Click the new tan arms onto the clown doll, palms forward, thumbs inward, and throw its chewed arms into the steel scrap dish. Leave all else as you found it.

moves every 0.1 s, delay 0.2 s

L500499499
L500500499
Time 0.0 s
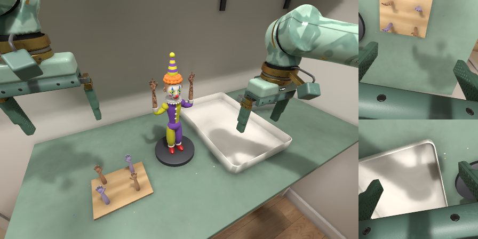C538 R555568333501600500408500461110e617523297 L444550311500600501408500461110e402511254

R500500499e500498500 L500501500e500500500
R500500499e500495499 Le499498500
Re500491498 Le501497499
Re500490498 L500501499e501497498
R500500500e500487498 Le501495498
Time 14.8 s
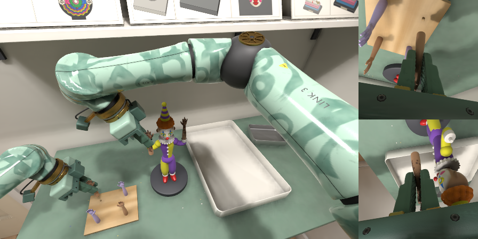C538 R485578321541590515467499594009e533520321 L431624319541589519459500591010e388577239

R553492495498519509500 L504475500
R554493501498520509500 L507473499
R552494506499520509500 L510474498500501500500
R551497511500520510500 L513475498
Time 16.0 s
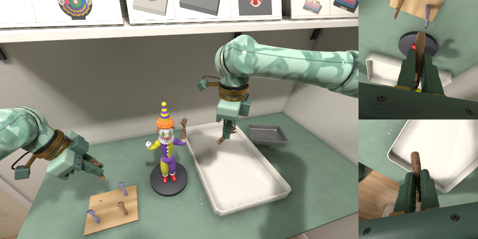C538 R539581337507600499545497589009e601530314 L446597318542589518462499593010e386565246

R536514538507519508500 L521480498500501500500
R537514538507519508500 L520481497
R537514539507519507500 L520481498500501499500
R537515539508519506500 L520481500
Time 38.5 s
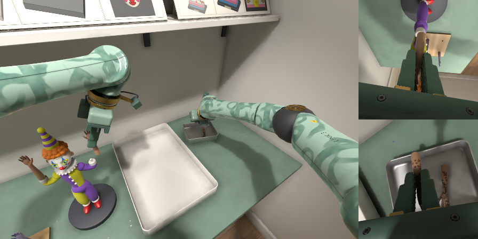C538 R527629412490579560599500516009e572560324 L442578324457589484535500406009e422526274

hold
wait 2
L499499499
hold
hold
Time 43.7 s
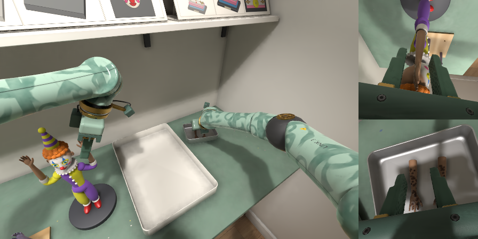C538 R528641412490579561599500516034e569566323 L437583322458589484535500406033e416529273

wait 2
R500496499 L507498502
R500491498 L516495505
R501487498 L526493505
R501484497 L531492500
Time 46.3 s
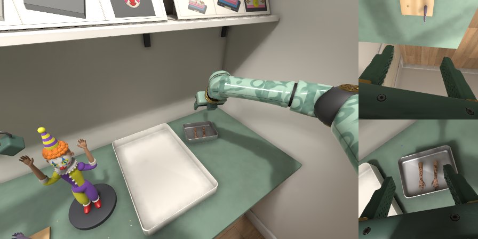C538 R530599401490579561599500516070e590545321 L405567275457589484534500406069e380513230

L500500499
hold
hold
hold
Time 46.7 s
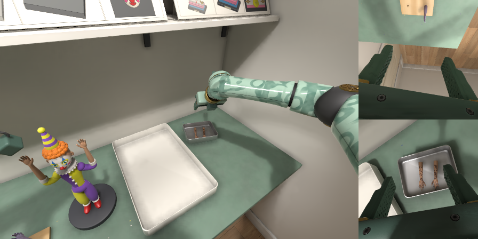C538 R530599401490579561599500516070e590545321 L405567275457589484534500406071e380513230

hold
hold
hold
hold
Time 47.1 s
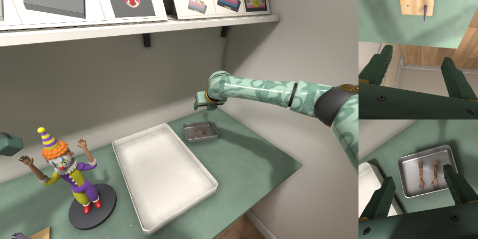C538 R530599401490579561599500516070e590545321 L405567275457589484534500406071e380513230

hold
hold
hold
hold
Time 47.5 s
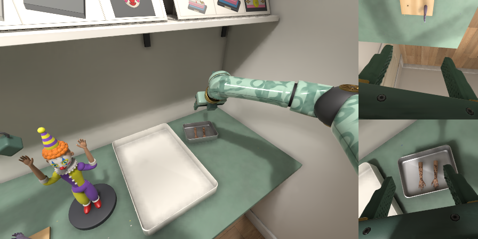C538 R530599401490579561599500516070e590545321 L405567275457589484534500406071e380513230

done
